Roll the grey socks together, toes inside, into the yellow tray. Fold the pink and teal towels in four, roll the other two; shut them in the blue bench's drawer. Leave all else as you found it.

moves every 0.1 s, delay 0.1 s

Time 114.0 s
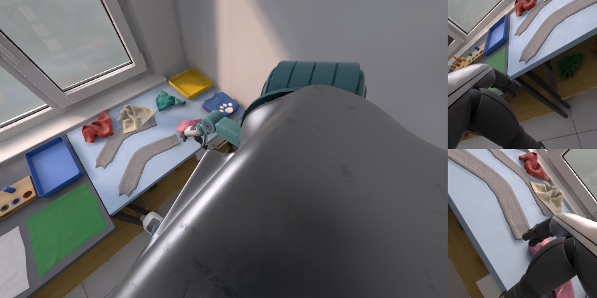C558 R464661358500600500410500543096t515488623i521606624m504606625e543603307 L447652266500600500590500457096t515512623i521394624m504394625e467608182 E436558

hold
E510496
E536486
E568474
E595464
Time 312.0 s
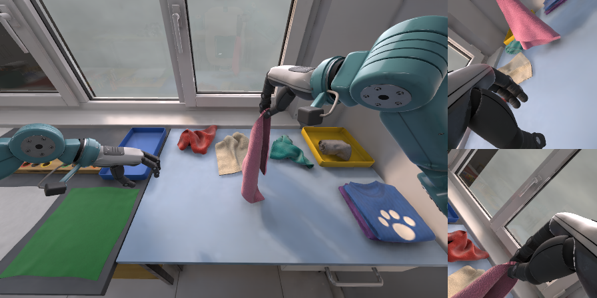C543 R523545333482591538462458583000t515538626i520551626m505551626e599555285 L442593320512599507414514452051t515486624i521420625m504420625e369549251 E500543

L533498498505503488500t500495500i500503500m500502500
L534498498506503487500t500501500i500501500m499500500
L533499498506503487500t500496500i500504500m500502500
L533499497506503487500t499500500i500501500
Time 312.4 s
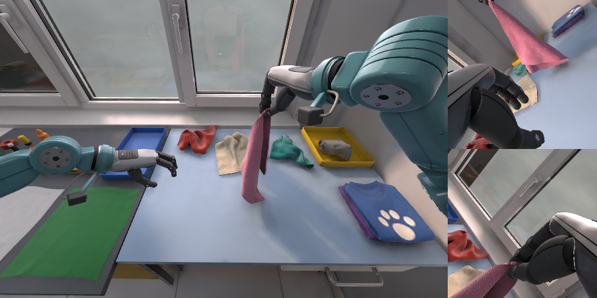C543 R523545333482591538462458583000t515538626i520551626m505551626e599555285 L456592319530594514416533457047t516484624i521422626m504422625e370553253 E500543

L534499497506503488500t500497500i500503500
L534499498506504488500t500501500i500499500
L534499498506504487500e510516510
L533499498505503487500t500501500e512518509
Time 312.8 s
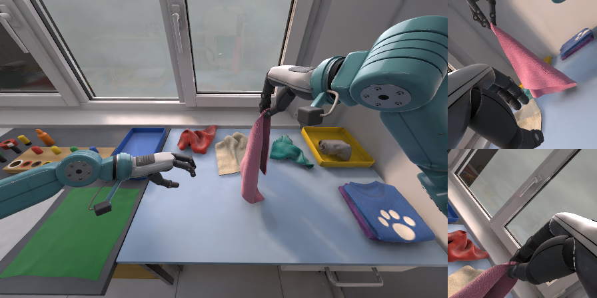C543 R523545333482591538462458583000t515538626i520551626m505551626e599555285 L470591319545587519420549464043t515482624i521425626m504423625e374560256 E500543

L533499498505503488500e515523509
L533499498506503488500e517527507
L527500498505502490500
L519499499503502492500
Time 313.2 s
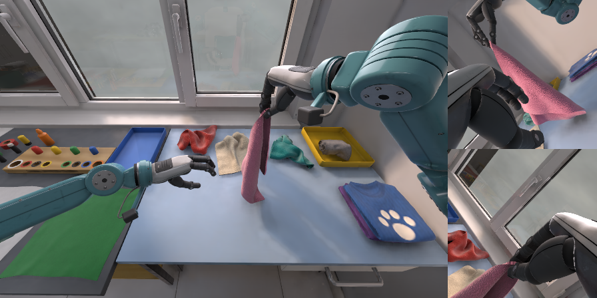C543 R523545333482591538462458583000t515538626i520551626m505551626e599555285 L486590318563574523431567473045t515483624i521423626m504423625e380569260 E500543

L510499499502501496500
L504500500
hold
hold
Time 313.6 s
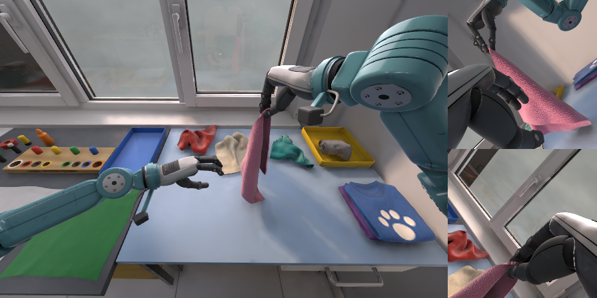C543 R523545333482591538462458583000t515538626i520551626m505551626e599555285 L490590318566571525434571476045t515483624i521423626m504423625e383574261 E500543

hold
hold
R500499500500497500500 L498500500497500499500
R499499499500495500500 L496500501494499498500
R498499499500492500500 L495500502491497497500
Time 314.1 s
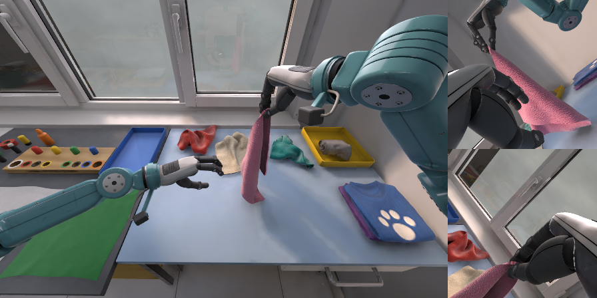C543 R523545333481591537460458582000t515538626i520551626m505550626e599555285 L490590318567571523434571475045t515483624i521423626m504423625e383574260 E500543

R497499499500490500500 L493500502488497496500
R497498499500489500500 L492500502487497496500
R497498498500488500500 L492500502487496496500
R498498498500488500500 L493500502487496496500
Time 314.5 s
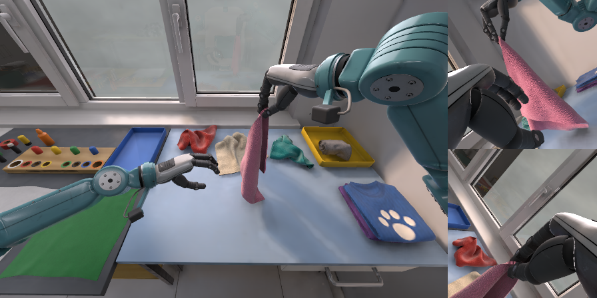C543 R521544332477591535450458576000t515538626i520551626m505550626e601556284 L487590318570570515439569461045t515483624i521423626m504423625e382574259 E500543

R498498499500489501500 L493500502486497496500
R497498499500489501500m500494497 L492500502486497496500
R496498499500488500500 L492501502487496496500
R497498499500488500500 L492501502487496496500
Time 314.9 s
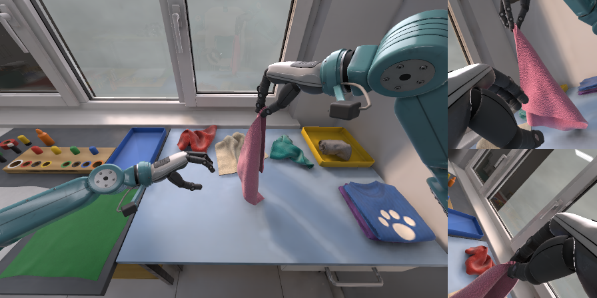C543 R520543331471591530438458566000t515538626i520551626m505550626e602557283 L484590319573568505445563444045t515483624i521423626m504423625e380572258 E500543

R497498498500488500500 L492501502487497496500
R497499498500489500500 L493500502487497496500
R497498499500489500500 L493500502487496496500e495493499
R497498499500489500500e499498502 L492500502487496496500e495492499
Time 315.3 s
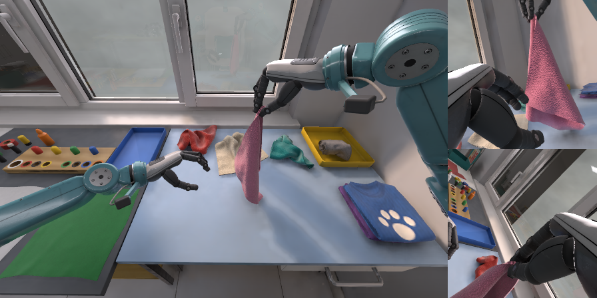C543 R519543330466591525427458555000t515538626i520551626m504550626e601557283 L481590319577564496452554431045t515483624i521423626m504423625e379570257 E500543

R497498499500488500500 L492501501487497496500e496494498
R497498499500488500500 L492501501487497496500
R496498499500489500500 L492501502487496496500
R496498499500489500500 L492501502487496496500
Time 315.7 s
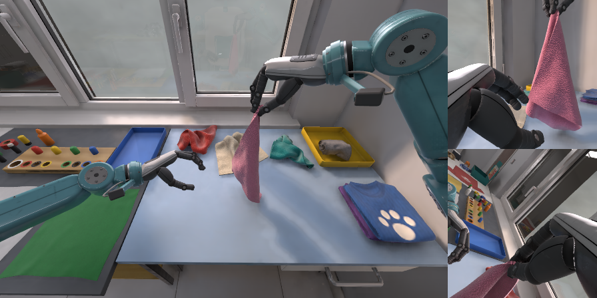C543 R517542330463591519419458541000t516538626i520551626m504550626e600556284 L478590319581557488459542419045t515483624i521423626m504423625e377568256 E500543

R497498499500488500500 L493501502487497496500
R497498499500488500500 L493502501486497496500
R497499499500489500500 L492501501486497496500
R497499499500489500500 L492501501487496496500
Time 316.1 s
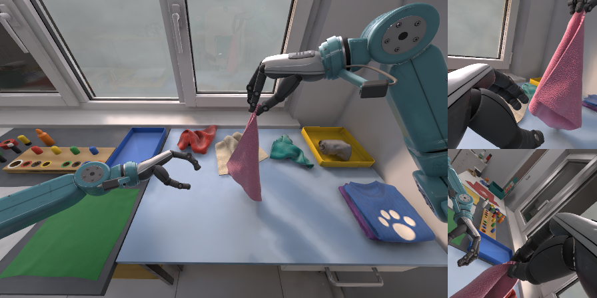C543 R515541329460591512413458527000t516538626i520551626m504549626e597556286 L475590320585549482465527410045t515483624i521423626m504423625e376566256 E500543

R496498499500489500500 L492501502487496496500
R496498499500489500500 L493501502487497496500
R497498499500489500500 L493501501487497496500
R498498499500491500500 L494501500490497497500
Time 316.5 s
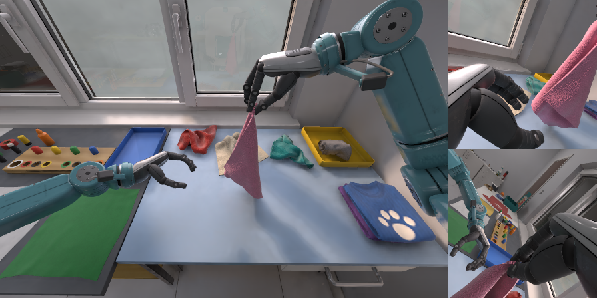C543 R514540328458591506410458513000t516538626i520551626m504549626e593555289 L472590320589540478471511405045t515483624i521423626m504423625e375565255 E500543

R498499499500493500500 L495500501493498498500
L498500501496499499500
hold
hold
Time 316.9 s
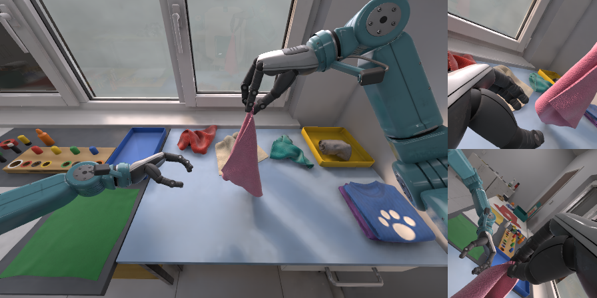C543 R513540328458591501409458503000t516538626i520551626m504549625e590554290 L470590321591534476474500403045t515483624i521423626m504423625e374564254 E500543

hold
hold
hold
hold
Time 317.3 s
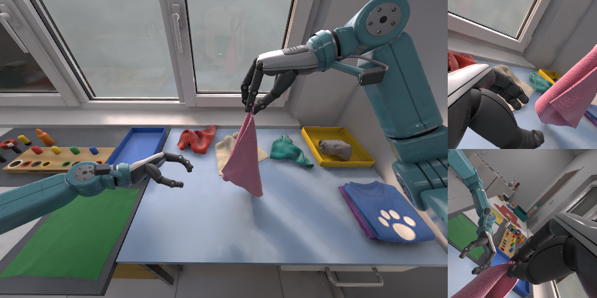C543 R513540328458591501409458503000t516538626i520551626m504549625e590554290 L470590321591534476475500403045t515483624i521423626m504423625e374564254 E500543

hold
hold
hold
hold
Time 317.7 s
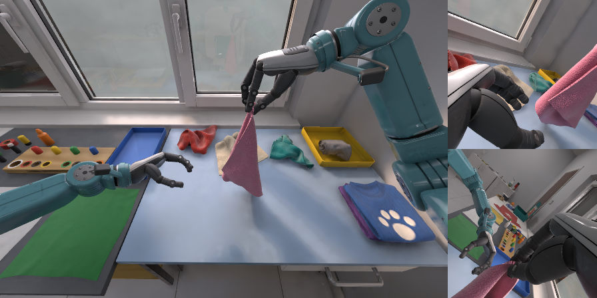C543 R513540328458591501409458503000t516538626i520551626m504549625e590554290 L470590321591534476475500403045t515483624i521423626m504423625e374564254 E500543

hold
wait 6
L503499502500501500500t500498500i500502500m500501500
L508498505500503500500t500495500i500505500m500505500
L513497508500506501500i500506500
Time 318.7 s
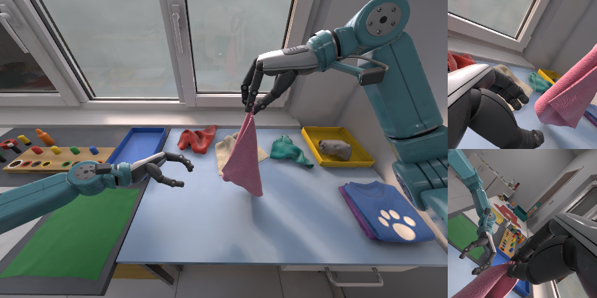C543 R513540328458591501409458503000t516538626i520551626m504549625e590554290 L471590321591534475473500404044t515482624i521424626m504424625e375564255 E500543

L516496511500507501500t500496500i500506500m500505500
L517495512501507501500t500496500i500504500m500505500e515500523
L518495512501507501500
L518495512500508501500t500499500i500502500m500501500
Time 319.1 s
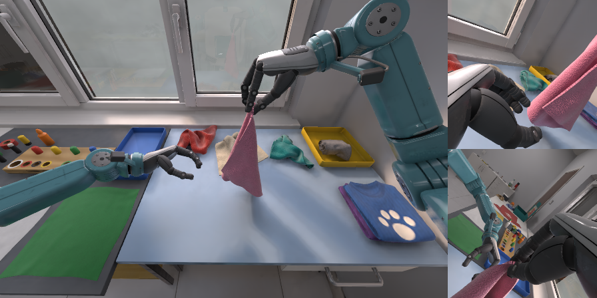C543 R513540328458591501409458503000t516538626i520551626m504549625e590555290 L477588325587535466464501407031t515477624i521431626m504430625e380565263 E500543

L518496511500508501500t500495499i500504499m500501499
L519497510501507501500t499500500i500501500m500501500
L519497508501506501500t500496500i500502500m500502500
L519501503500504501500t500501501i500498501m500500501
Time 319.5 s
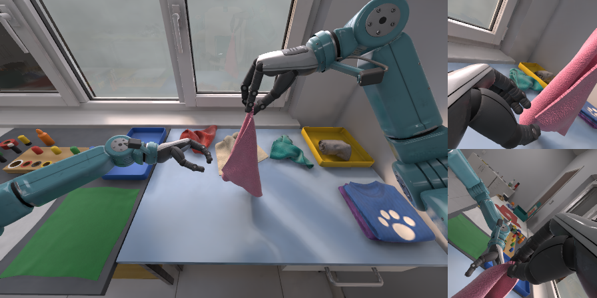C543 R513540328458591501409458503000t516538626i520551626m504549625e590555290 L485587329583537457454501411027t515475624i521433625m504432625e388566272 E500543

L519504498500503501500i500498500
L515505495t500501500
L510503495
L505502497
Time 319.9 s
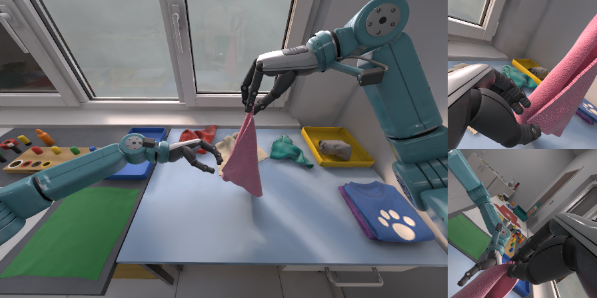C543 R513540328458591501409458503000t516538626i520551626m504549625e590555290 L492588329580538454450500413028t515475625i521432625m504432626e393567276 E500543

hold
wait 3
L501501499
L502502498
L504502497
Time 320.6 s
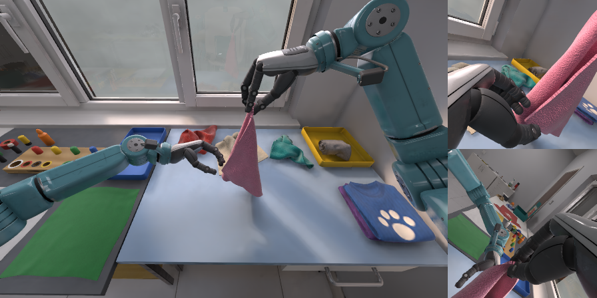C543 R513540328458591501409458503000t516538626i520551626m504549625e590555290 L493589328580538454450500413028t515474624i521431625m504432626e393567276 E500543

L506502497
L507503497
L506503497
L506503497e500499502
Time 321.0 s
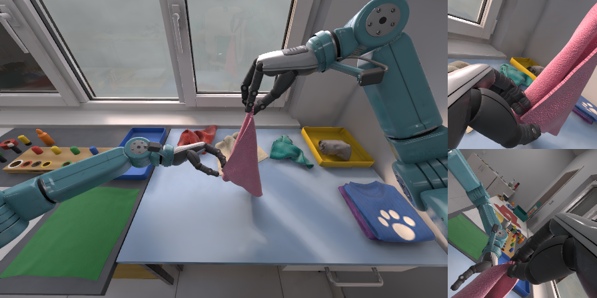C543 R513540328458591501409458503000t516538626i520551626m504549625e590555290 L495590327580538454450500413028t515475624i521431625m504432626e394568277 E500543

L506503496e500499502
L506503496e501500501
L505502497e502500500
L505502497
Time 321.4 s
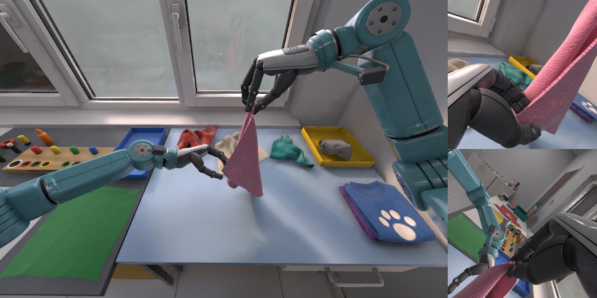C543 R513540328458591501409458503000t516538626i520551626m504549625e590554290 L498591325580537454450500413028t515475624i521431625m504432626e394568277 E500543

L504502498
L502501499
hold
hold
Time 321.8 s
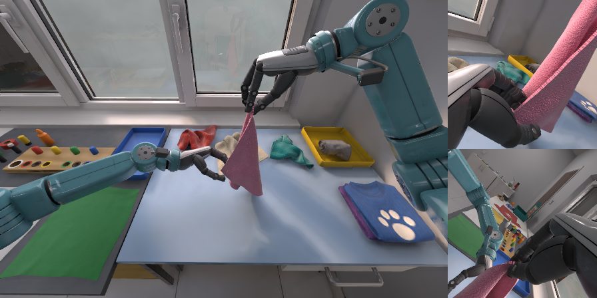C543 R513540328458591501409458503000t516538626i520551626m504549625e590555290 L499592324580537454450500413028t515475624i521431625m504432626e395568278 E500543

hold
hold
hold
hold
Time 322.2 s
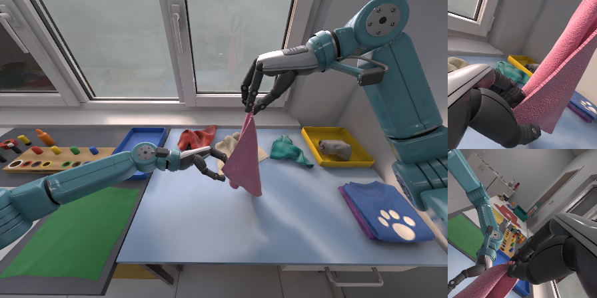C543 R513540328458591501409458503000t516538626i520551626m504549625e590555290 L499592324580537454450500413028t515475624i521431625m504432626e395568278 E500543

hold
hold
hold
hold
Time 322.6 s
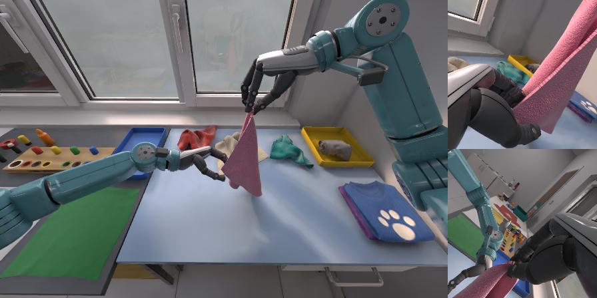C543 R513540328458591501409458503000t516538626i520551626m504549625e590555290 L499592324580538454450500413028t515475624i521431625m504432626e395568278 E500543

hold
hold
hold
hold
hold
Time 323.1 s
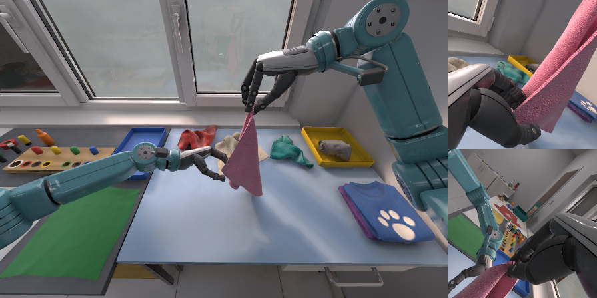C543 R513540328458591501409458503000t516538626i520551626m504549625e590555290 L499592324580538454450500413028t515475624i521431625m504432626e395568278 E500543

hold
Lt500496500i500504500m500505500
L501500501t500495500i500505500m500506500
L501500502t500495500i500505500m500506500
L501500502t500496500i500505500m500506500
L501500502t500496500i500505500m500506500
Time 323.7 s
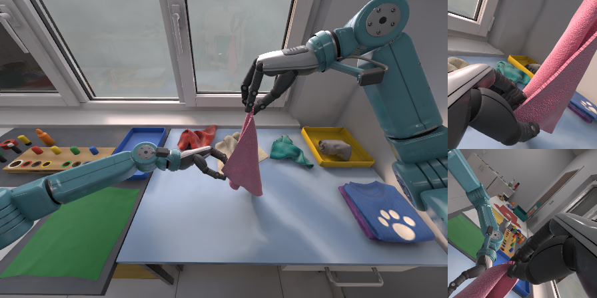C543 R513540328458591501409458503000t516538626i520551626m504549625e590555290 L499592325580538454450500413019t515470624i521436625m504437626e395568278 E500543

Lt500496500i500505500m500506500
L501500502t500496500i500505500m500506500
L501500502t500496500i500506500m500506500
L501500502t500496500i500506500m500506499
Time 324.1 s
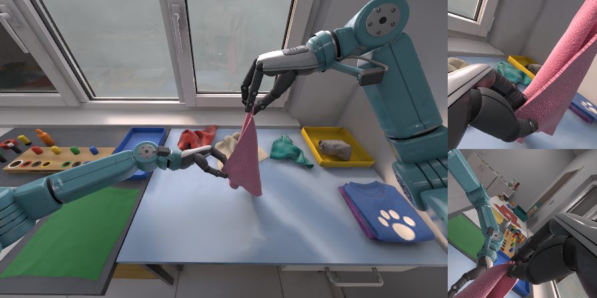C543 R513540328458591501409458503000t516538626i520551626m504549625e590555290 L500592326580537454450500413007t516466624i521442626m504445626e396568278 E500543

L501500501t500496500i500506500m500506499
L501500501t500495500i500506499m500505499
L501500501t500494500i500507498m500504500
Lt500495499i500505498m500501499
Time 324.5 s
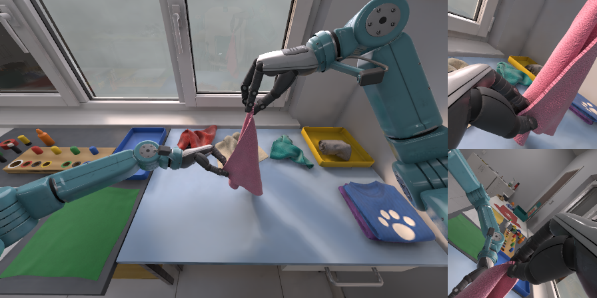C543 R513540328458591501409458503000t516538626i520551626m504549625e590555290 L500592326580537454450500413000t516463625i521447626m504451626e397568279 E500543

Lt500491497i499507497m500503498
Lt501486495i499510496m500505497
Lt501483494i498513495m501507497
hold
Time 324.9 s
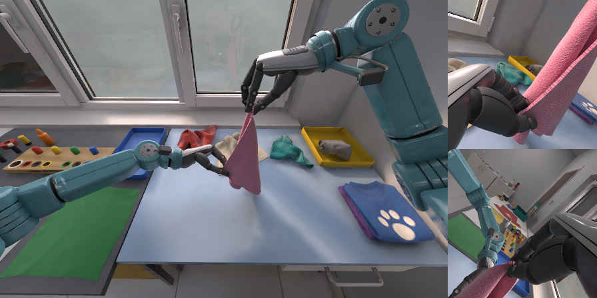C543 R513540328458591501409458503000t516538626i520551626m504549625e590555290 L500592326580537454450500413000t516462625i522448626m504451626e397568279 E500543

hold
hold
hold
hold
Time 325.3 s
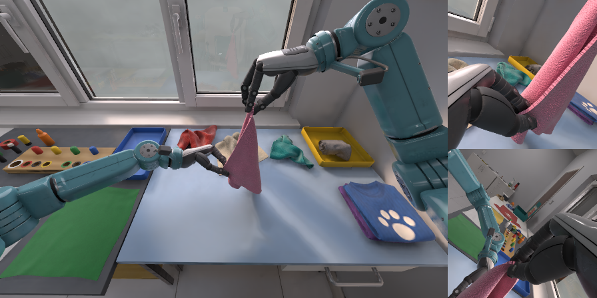C543 R513540328458591501409458503000t516538626i520551626m504549625e590555290 L500592326580537454450500413000t515462625i521449626m505452626e397568279 E500543

hold
R503501501499505499500 L494496501502498503500
R506503501497511499500 L489493502504496507500
R507504501497513499500 L486491502505495509500
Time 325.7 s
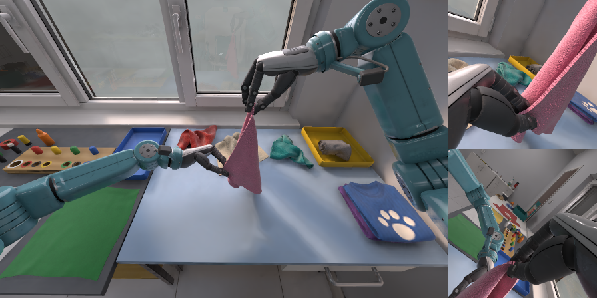C543 R514540328458591502409458506000t516538626i520551626m504549625e590555290 L500591326580539455451500413000t515462625i521449626m505452626e396567279 E500543

R507504501497513499500 L487491501504495510500
R507504501497514499500 L487491501504495510500
R506505501497514499500 L488490501505495509500
R505506501497513499500 L489490501505496509500
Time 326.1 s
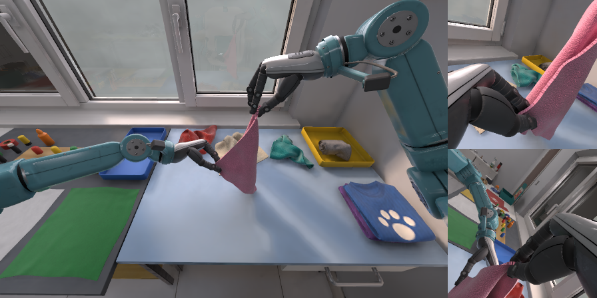C543 R517542329461592506412461526000t516538626i520551626m504549625e596556287 L494588327577553464458500409000t515462625i521449626m505452626e390555279 E500543

R505506502497513499500 L489490502504496510500e494464501
R505505502498513499500 L490490501504496510500e497463501
R505505501498514499500 L490489501504495510500
R505506501497514499500 L490489501505495509500
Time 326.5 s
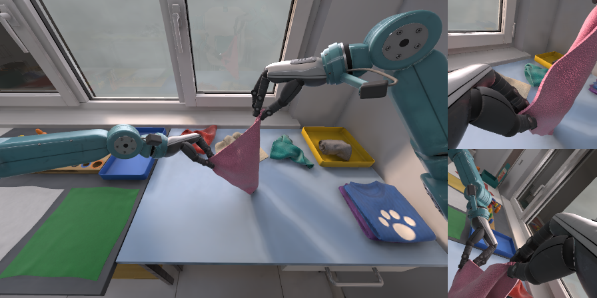C543 R519544329463593509417463542000t516538626i520551626m504549626e600556284 L489585328572564472463500407000t515462625i521449626m505452626e387540279 E500543

R504507501497513499500 L490489501505495509500
R503507502497513499500 L491489501504496509500
R503507501497514499500 L492489501504496510500
R503507501497514499500 L492489502504495510500
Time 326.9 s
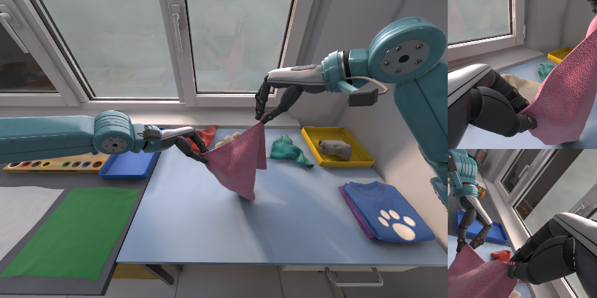C543 R521547330467594512428467561000t516538626i520551626m504550626e603556282 L484580329563576482470503405000t515462625i521449626m505452626e385531277 E500543

R503508501497513499500 L492488502505495509500
R503507502497513499500 L492488502505495509500
R502507502497514499500 L492488501504495510500
R502508501497514498500 L493488501504495510500
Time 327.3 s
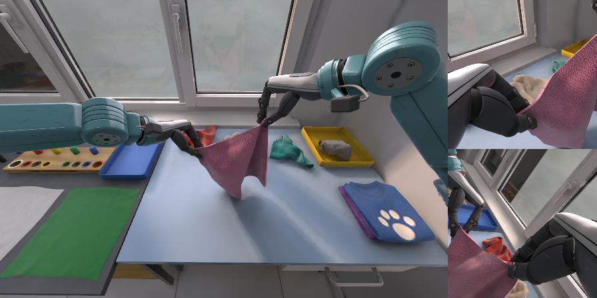C543 R522551331471595514441471576000t516538626i520551626m504550626e604556282 L480576330553584492477506403000t515462625i521449626m505452626e385527276 E500543

R501508501497513498500 L494488501505496509500
R501508501497513499500 L494488501505496509500
R500508502498513499500 L495488501504495510500
R500508502498514499500 L495488502504495510500e508482502
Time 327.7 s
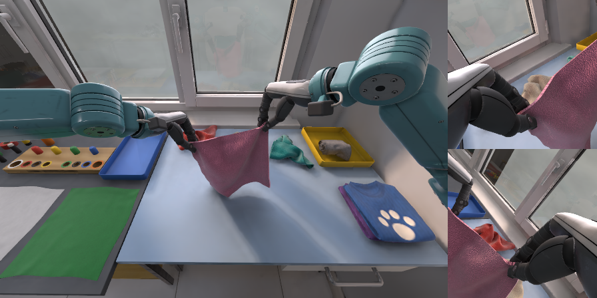C543 R523554332475596515455475586000t515538626i520551626m504550626e602556283 L477571331543590500482509402000t515462625i521449626m505452626e386522276 E500543

R500509502497514499500 L495488502504496509500
R499509501497513499500 L495488501504496509500
R499509501497513499500 L496488501505495510500
R499509501497513498500 L497487501505495510500
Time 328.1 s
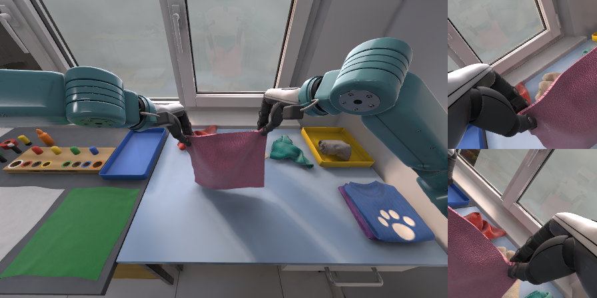C543 R523558333480597516475479595000t515538625i520551626m504550626e599556285 L474566332528596509487513402000t515462625i521449626m505452626e389516277 E500543

R499509501497513498500e489497508 L497488501504496509500
R499506501498508499500e494497505 L498492501502497505500
L499497501501499502500
R500500500
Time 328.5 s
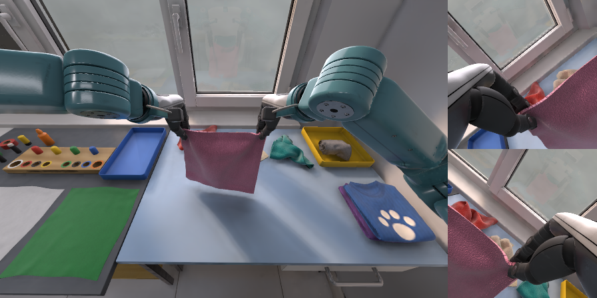C543 R523561333485598515491483598000t515538625i520551626m504550626e595555288 L473561333516597516492517402000t515462625i521449626m505452626e393511278 E500543

hold
hold
hold
hold
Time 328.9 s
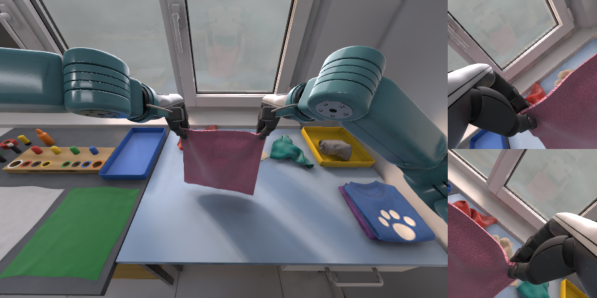C543 R523561333485598515491483598000t515538625i520551626m504550626e595555288 L473561333516597516491518402000t515462625i521449626m505452626e393511278 E500543

hold
hold
hold
hold
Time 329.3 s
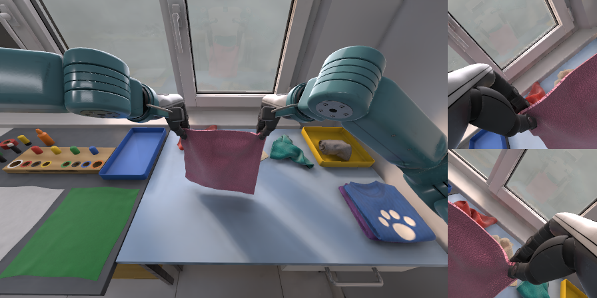C543 R523561333485598515491483598000t515538625i520551626m504550626e595555288 L473561333516597516491518402000t515462625i521449626m505452626e393511278 E500543

hold
hold
hold
hold
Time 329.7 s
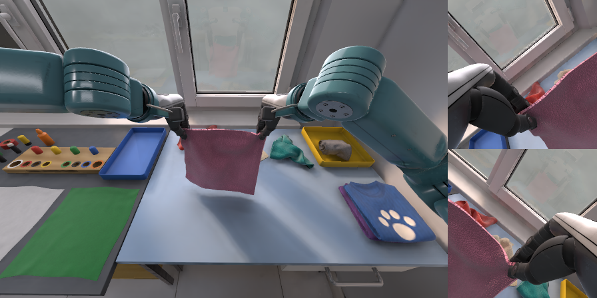C543 R523561333485598515491483598000t515538625i520551626m504550626e595555288 L473561333516597516491518402000t515462625i521449626m505452626e393511278 E500543

hold
hold
hold
hold
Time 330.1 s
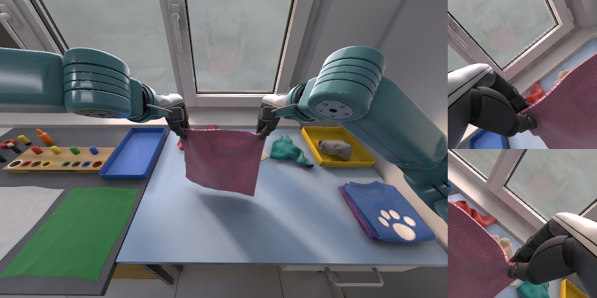C543 R523561333485598515491483598000t515538625i520551626m504550626e595555288 L473561333516597516491518402000t515462625i521449626m505452626e393511278 E500543

hold
R500501494 L500501494
R500501486499501500500 L500502486499499501500
R500502478498501499500e503496500 L500502478498499501500
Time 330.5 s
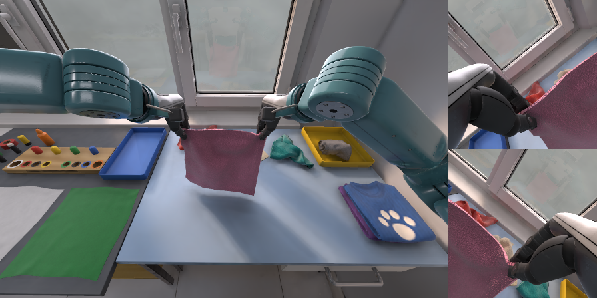C543 R523561332485598515491483598000t515538625i520551626m504550626e595555288 L473561332516597516491518402000t515462625i521449626m505452626e393511277 E500543

R500503472497501498500e507487499 L500502472497499501500e499492495
R500503470496501498500e509480499 L500503469496499502500
R500502469496501499500e509476499 L500503469496499502500
R501503470496501499500e509476499 L500504470497499502500
